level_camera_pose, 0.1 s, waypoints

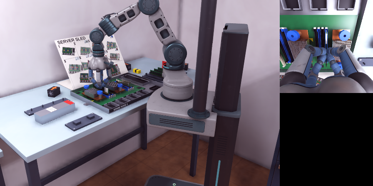R -208 519 1329, 0 100 0, -100 0 -2, 4, tips 0 -12 156, 11 0 156, 0 11 157, -12 0 156. Base. Camera 584, 0 39 92, 100 0 0
R448630582500600500400500498004t500500500i500500500m500500500r500500500 B500500500

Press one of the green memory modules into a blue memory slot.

R448631582500600500400500499000t500522485i468500475m500467474r532500475
